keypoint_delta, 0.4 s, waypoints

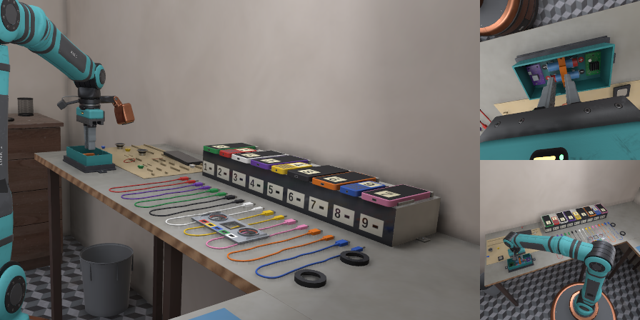R -474 294 1563, 0 100 0, -64 0 77, 19. Camera 360, 1 20 98, 100 -5 0

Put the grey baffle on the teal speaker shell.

R571480420553500468442500532
